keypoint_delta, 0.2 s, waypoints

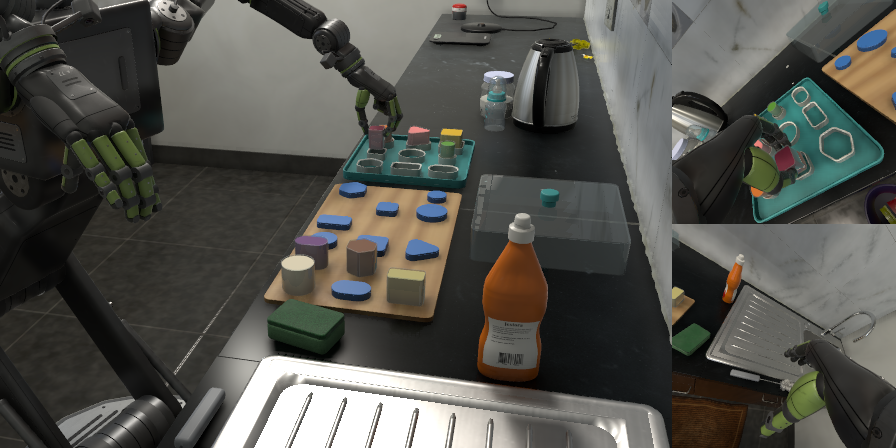R -247 311 737, 0 100 0, 87 0 -50, 96, tips 15 -12 123, 21 106 124, 4 106 125, -13 107 122, -28 104 102. L 82 529 1592, 0 100 0, -97 0 24, 29, tips 15 -26 124, 24 -69 125, 6 -69 125, -11 -43 56, -22 -42 51. Base. Camera 602, -1 43 90, 100 1 0

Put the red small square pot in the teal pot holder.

R500500500t500500500 L500501500515500497486500504t502479494i499511497m500510497r500500500l501501501 B500500500
